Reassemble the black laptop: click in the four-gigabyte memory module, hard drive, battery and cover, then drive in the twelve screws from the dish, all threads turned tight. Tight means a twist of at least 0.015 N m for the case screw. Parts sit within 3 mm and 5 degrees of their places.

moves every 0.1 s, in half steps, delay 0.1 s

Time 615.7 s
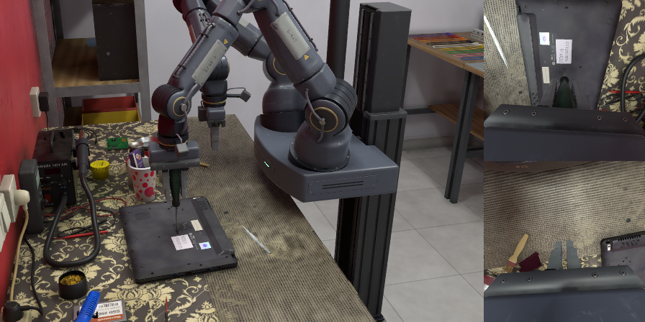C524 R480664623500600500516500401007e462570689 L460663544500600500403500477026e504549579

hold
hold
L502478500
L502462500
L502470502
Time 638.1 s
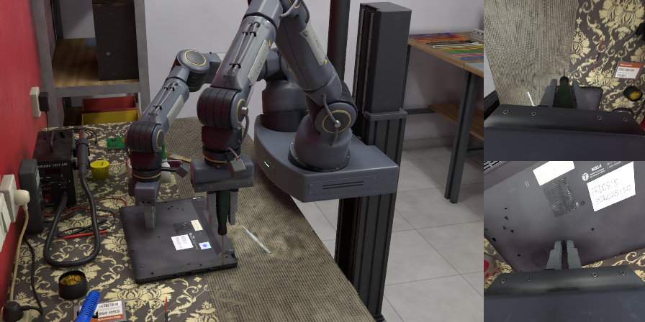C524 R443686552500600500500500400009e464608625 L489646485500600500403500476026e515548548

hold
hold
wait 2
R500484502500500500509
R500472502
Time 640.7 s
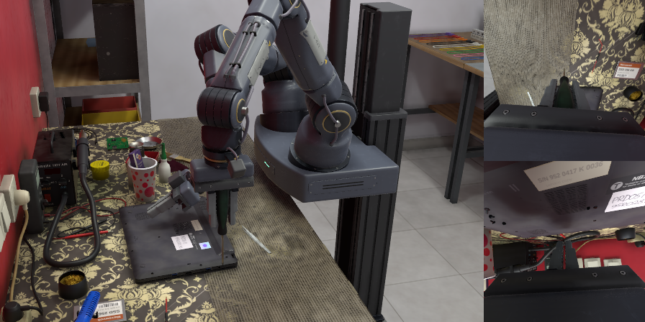C524 R443678552413547487514500401004e486591610 L489646485500600500403500476026e515548548

R502530502498498514500
R501528504
R500516502
R502506502
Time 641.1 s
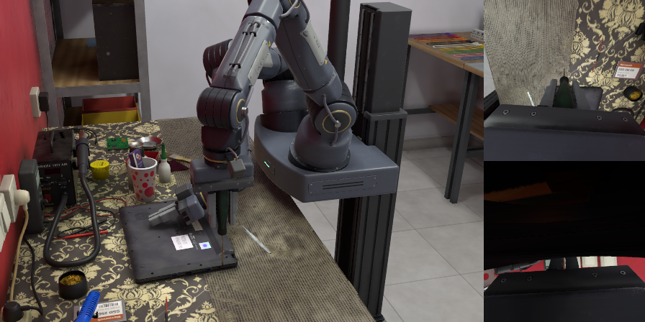C524 R443684551410541486515500401004e488597606 L489646485500600500403500476026e515548548

hold
hold
R502500502500500500510
R502500502500500500505
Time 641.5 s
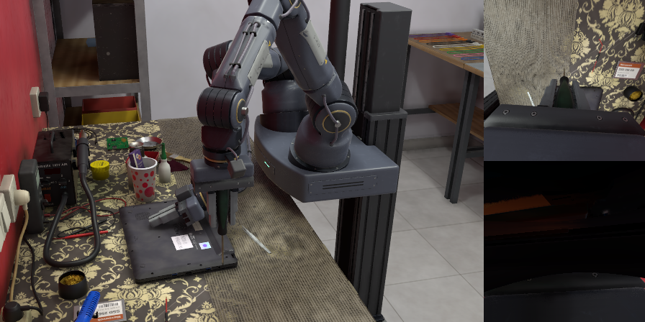C524 R443684551410541486515500401004e489597606 L489646485500600500403500476026e515548548

hold
hold
hold
hold
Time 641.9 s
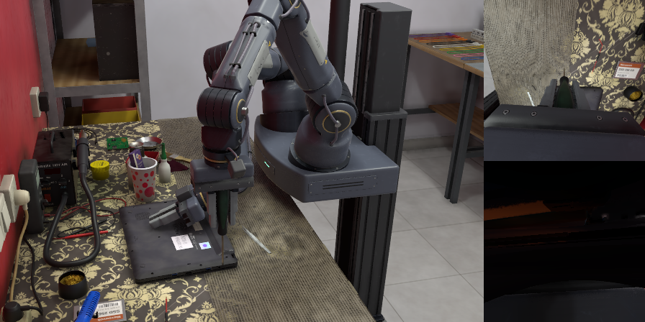C524 R443684551410541486515501401007e489597606 L489646485500600500403500476026e515548548

hold
hold
R500480502
R500464502500500498500
R503456504502500486500e478458528
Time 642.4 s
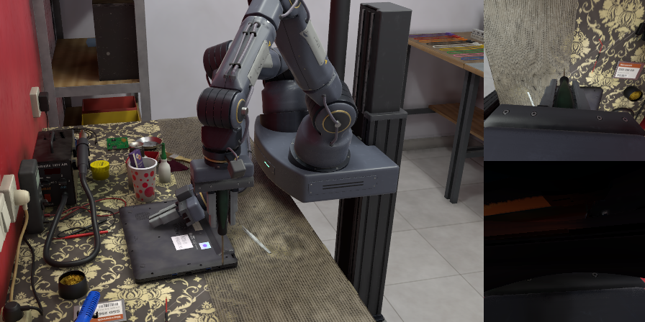C524 R443682551410542486515500401007e488594607 L489646485500600500403500476026e515548548

R505460505505500469500
R507476505508500450500
R513496504509500434500
R517508503511500429500e433502560
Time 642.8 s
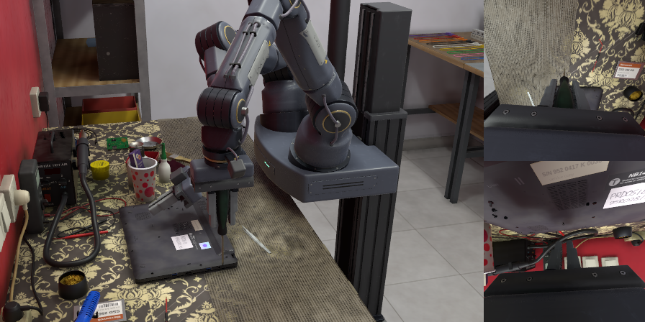C524 R444676552425566489515501401007e479585619 L489646485500600500403500476026e515548548

R519506503510500427500e434524554
R519504503512500427500e442544542
R519502505511500429500e454558526
R519502505510498438500e467562511
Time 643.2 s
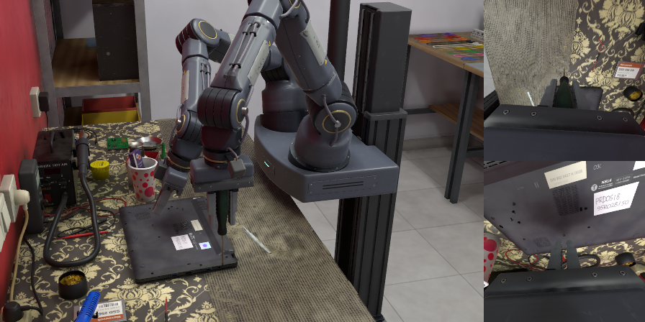C524 R448677552469595496515500401007e466592628 L489646485500600500403500476026e515548548

R517498505508498448500
R513498504503500471500
R505500503
hold
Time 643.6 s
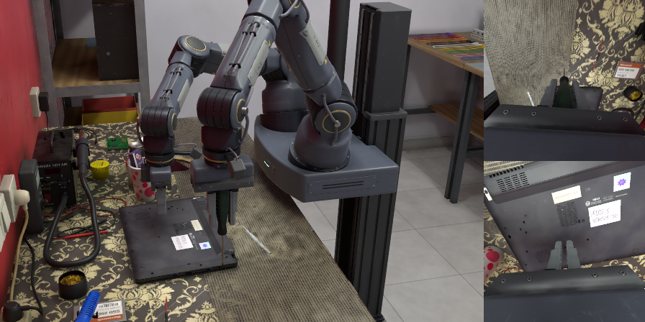C524 R451677553500600500515500401007e464599628 L489646485500600500403500476026e515548548

hold
R500484502 L483502529
R503466504 L463508559
R507446515 L450510577
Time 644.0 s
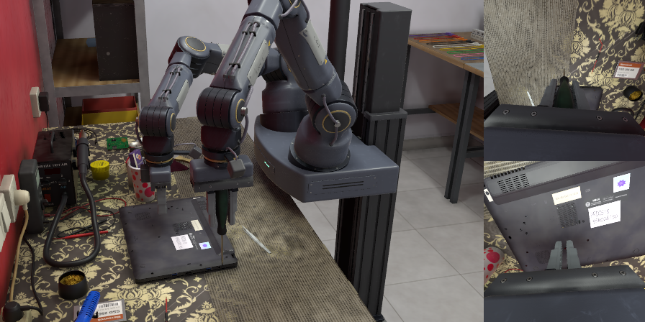C524 R450675553500600500515500401007e464598629 L486647489500600500403500476026e515547552

R513438532 L447510582
R524452559 L447512586
R536474581 L445512586
R540490593e477458581 L445512584
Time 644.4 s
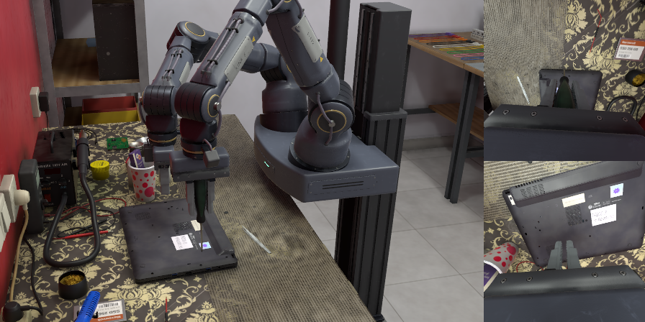C524 R454665562500600500515500401007e461586640 L475650506500600500403500476026e511546561

R540496595e481464580 L445512582
R540498597 L447512584
R540498597 L445512584
R540500595 L447512584e472514551
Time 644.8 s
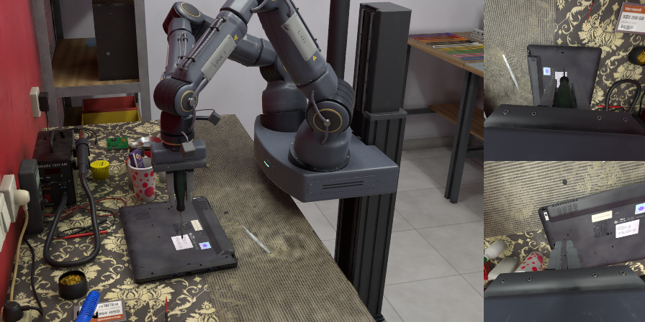C524 R463664582499600499515499401007e459577658 L463653524500600500403500476026e506547570

R542500596 L445512584
R542500596 L445510582
R540498595 L446510580
R540498595e516474572 L455510570
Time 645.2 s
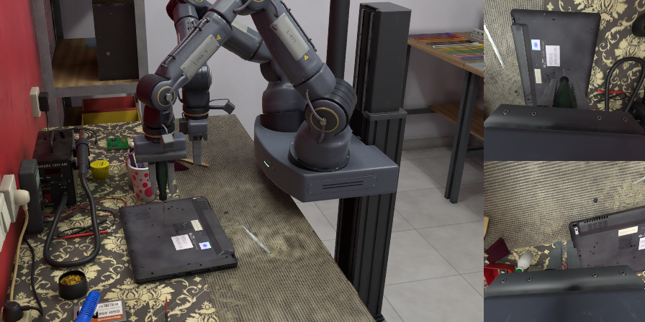C524 R471664602499600499515499401007e461569674 L450656542500600500403500476026e501551581

R539498591 L466508554
R535500577 L483504529
R528500560 L495500509
R516500534
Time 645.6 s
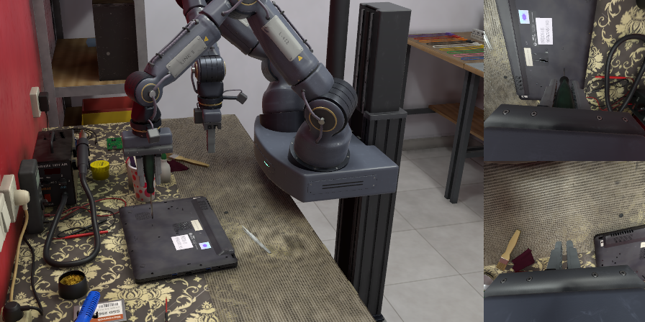C524 R478664619500600499515499401007e465565684 L444657551500600500403500476026e499553585

hold
L502498500
hold
hold
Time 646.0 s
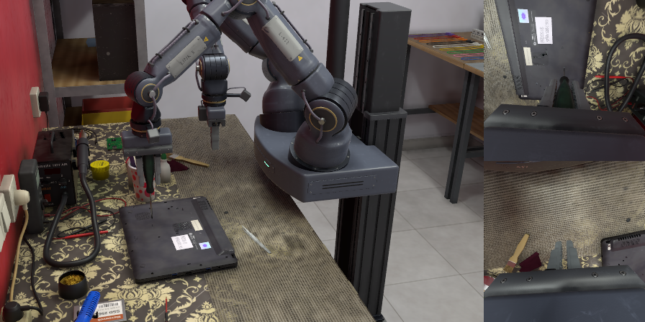C524 R480664623500600500515500401007e466563688 L444657551500600500403500476026e499553585

hold
L502498500
R502498498 L502498498
hold
R502500500
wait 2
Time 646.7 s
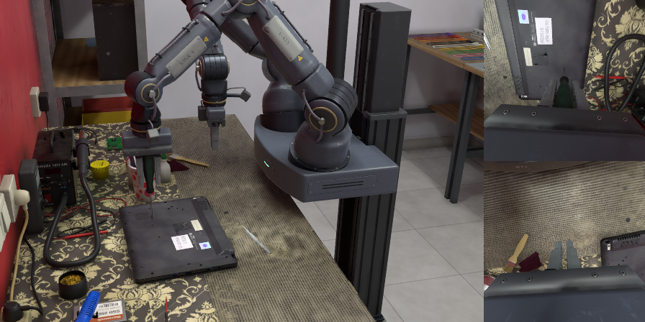C524 R480664623500600500515500401007e466563687 L444657551500600500403500476026e499553585

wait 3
L502506502
L503514504
L501514504
L500510502
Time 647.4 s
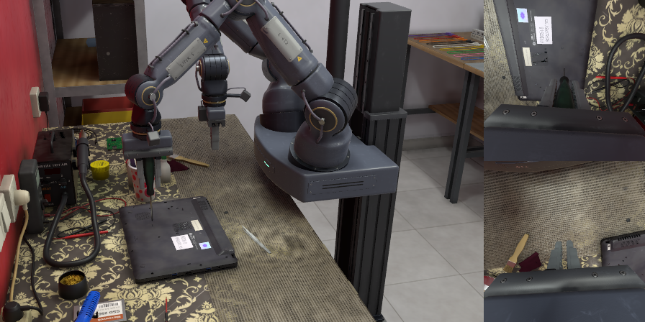C524 R480664623500600500515500401007e466563687 L444660551500600500403500476026e498554585

L502506500
L504504499
hold
hold
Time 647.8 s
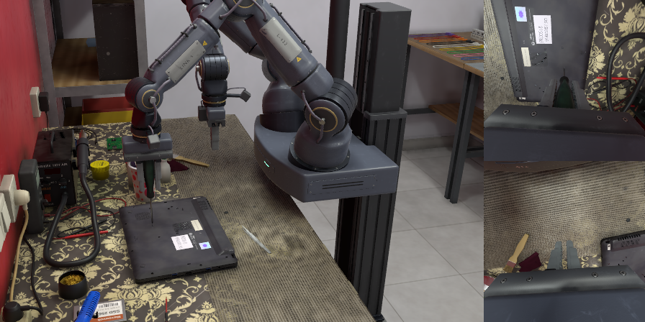C524 R480664623500600500515500401007e466563687 L444661551500600500403500476026e497555585

hold
L502500500
hold
L500502500
L500502502
L502502502
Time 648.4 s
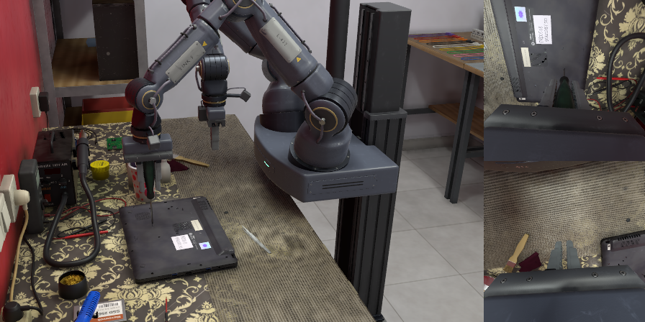C524 R480664623500600500515500401007e466563687 L444662551500600500403500476026e497555585

hold
hold
hold
L502488500
L496480501
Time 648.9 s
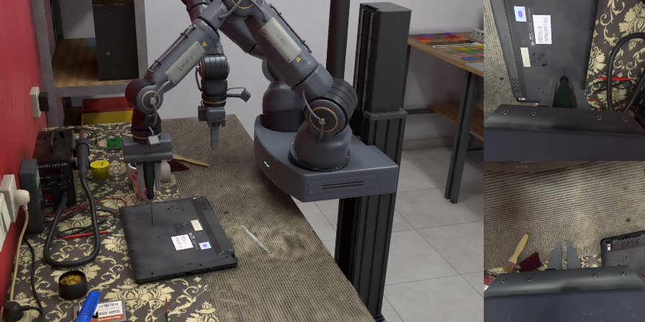C524 R480664623500600500515500401007e466563687 L444662552500600500403500476026e497555585

L465480508
L431490513
L423496515
L433496513
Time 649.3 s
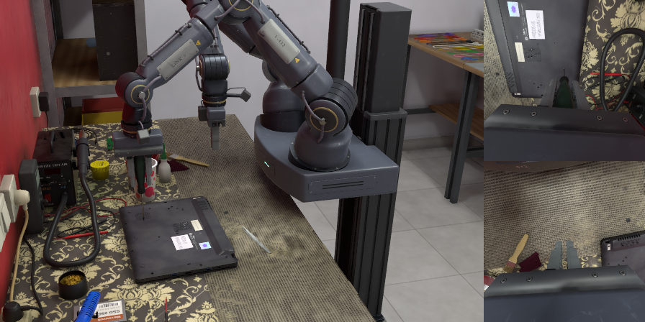C524 R480664623500600500515500401007e466563687 L434659553501600500403500476026e492560586

L461496509
hold
hold
hold
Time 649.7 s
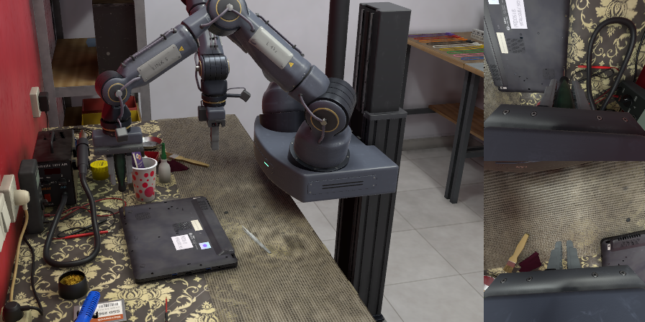C524 R480664623500600500515500401007e466563687 L427658555500600500403500476026e489563586

hold
hold
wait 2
L502506500
L502514500
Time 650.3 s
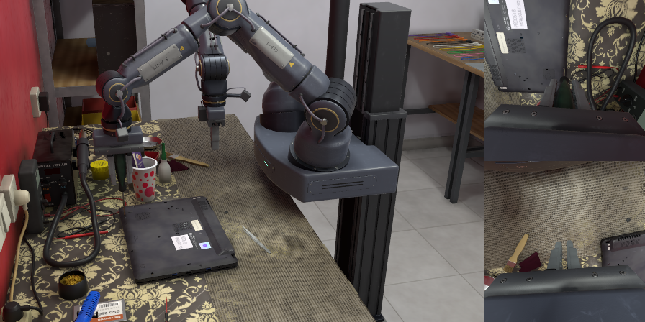C524 R480664623500600500515500401007e466563687 L427659555500600500403500476026e489563586

L502514500
L502510502
L502506502
hold
